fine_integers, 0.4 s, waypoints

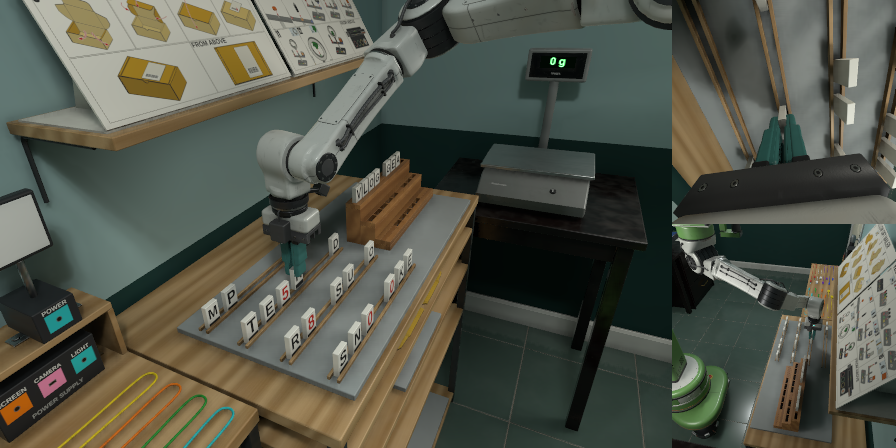R 849 28 66, 1 0 -100, -99 12 -1, 9. Base. Camera 511 656 520, 33 -83 -46, -94 -35 -4
84943,2798,6614,-20791,23512,-68,895,0,0,0

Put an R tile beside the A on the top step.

83552,-9175,15370,-20793,23527,-57,0,-5,0,1
